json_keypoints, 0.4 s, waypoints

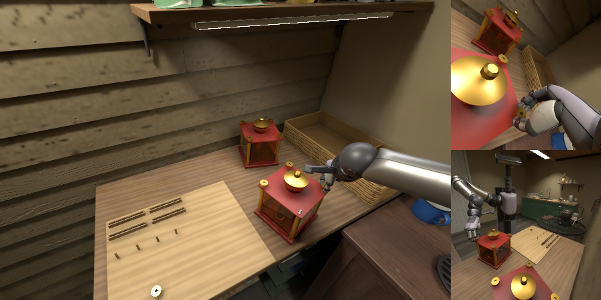R 529 -300 155, -1 -1 -100, 93 -37 0, 16, tips 13 24 104, 21 51 105, 6 53 105, -9 35 47. Base. Camera 138 -4 592, 79 -2 -61, -2 -100 0
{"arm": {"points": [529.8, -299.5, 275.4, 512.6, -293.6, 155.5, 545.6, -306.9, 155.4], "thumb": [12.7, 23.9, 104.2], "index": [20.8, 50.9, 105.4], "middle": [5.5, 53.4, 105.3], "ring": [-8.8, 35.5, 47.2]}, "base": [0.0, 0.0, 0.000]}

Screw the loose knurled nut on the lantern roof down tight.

{"arm": {"points": [530.4, -300.0, 275.6, 508.1, -301.4, 155.8, 549.8, -298.9, 155.3], "thumb": [12.7, 20.0, 104.3], "index": [21.1, 54.3, 105.5], "middle": [5.7, 57.6, 105.6], "ring": [-8.8, 35.1, 47.9]}}
